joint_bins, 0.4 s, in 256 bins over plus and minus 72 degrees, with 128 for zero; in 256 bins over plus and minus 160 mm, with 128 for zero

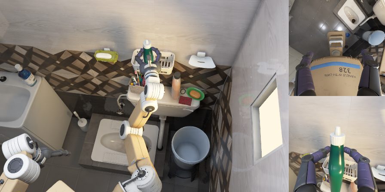R joints 57 12 42 115 -9 -88 70, 476 -620 1497, 86 -49 -15, -49 -87 0, 31, tips 0 -24 145, 0 24 146. L joints 164 -19 -122 69 -50 85 -80, 283 -26 1465, 0 0 -100, 0 -100 0, 126, tips 0 75 146, 0 -74 147. Torso joints 725. Camera -115 -240 2379, 41 -23 -88, -58 -81 -6

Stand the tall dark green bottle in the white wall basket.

167 129 165 84 115 125 86 31 128 128 128 128 128 128 128 128 128 128 128 128 128 255 128 128 128 128 128 128 128
